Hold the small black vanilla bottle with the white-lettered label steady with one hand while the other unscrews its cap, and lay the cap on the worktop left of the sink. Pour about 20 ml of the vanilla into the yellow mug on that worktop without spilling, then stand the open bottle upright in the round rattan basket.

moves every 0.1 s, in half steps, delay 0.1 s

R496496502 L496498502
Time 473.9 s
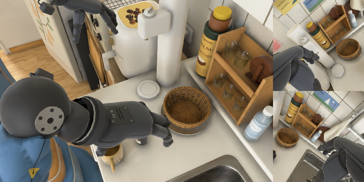C552 R489597303500600500593500538096t517487622i529606624m506607625r482607621e434597243 L461604392500600500407500462096t517513622i529394623m506393625r482393621e402569453

hold
Rr501490501
Rr504458495
Rr505436468
Rr504446448
Rr501474452
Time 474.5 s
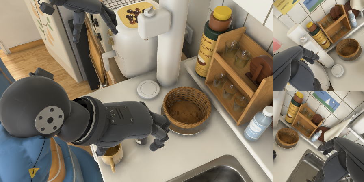C552 R489597303500600500593500538096t517487622i529606624m506607625r486566616e434597243 L461604393500600500407500462096t517513622i529394623m506393625r482393621e402569453

hold
Rr500500492
Rr500500497
Rr500500499
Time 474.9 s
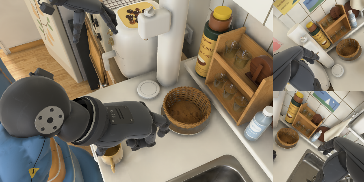C552 R489597303500600500593500538096t517487622i529606624m506607625r487540568e434597243 L461604393500600500407500462096t517513622i529394623m506393625r482393621e402569453

Lr501511502
Lr504542495
Lr505564468
Lr504554450
Lr501527455
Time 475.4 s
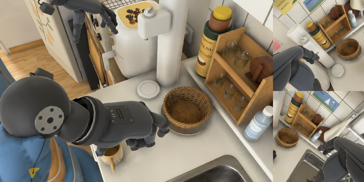C552 R489597303500600500593500538096t517487622i529606624m506607625r487540567e434597243 L461604393500600500407500462096t517513622i529394623m506393625r486434616e402569453

hold
Lr500501492
Lr500500495
Lr500499496
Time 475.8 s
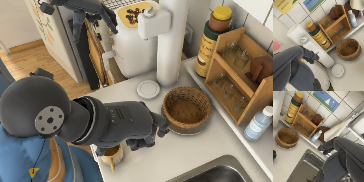C552 R489597303500600500593500538096t517487622i529606624m506607625r487540567e434597243 L461604393500600500407500462096t517513622i529394623m506393625r487461571e402569453

R499498504500498500500
R502500510502496501500
R505504515500494503500
R510506519502492504500
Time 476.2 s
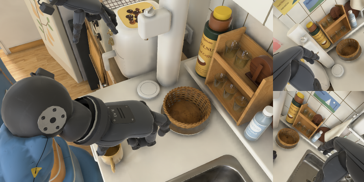C552 R490597304499600501592501540096t517487622i529606624m506607625r487540567e435597243 L461604392500600500407500462096t517513622i529394623m506393625r487460567e402569453

R513508525503490505500e524506518
R513512530503488505500e528510522
R517518536505484507500e530512524
R520520538506482508500e531516525
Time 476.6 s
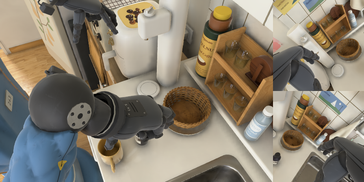C552 R493600309495600502589504546096t517487622i529606624m506607625r487540567e438598246 L461604393500600500407500462096t517513622i529394623m506393625r487460567e403569453

R520526541509482511500e533520526
R521532545511482512500e533528532 Le501500498
R523538547512482513500e535536536
R522546548515482513500e530540532
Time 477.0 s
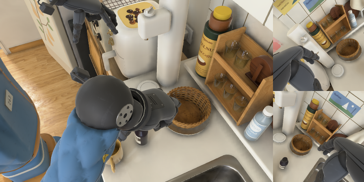C552 R498606318486599507581507558096t517487622i529606623m506607625r487540567e445602252 L461604392500600500407500462096t517513622i529394623m506393625r487460567e402569453

R520554547517484514500e526546531
R520560544518484516500e527558536
R518562543522486517500e522560535
R514570539524488518500e515564532
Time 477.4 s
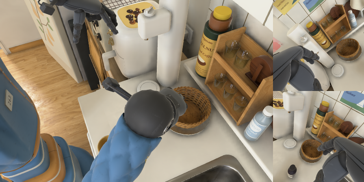C552 R503618328473595516571508570096t517487622i529606623m506607625r487540567e451613259 L461604393500600500407500462096t517513622i529394623m506393625r487460567e402569453

R512574535524492518500e509568532
R512578529524494518500e504570532
R507582522524496518500e498572530
R503582518523500520500e492568525
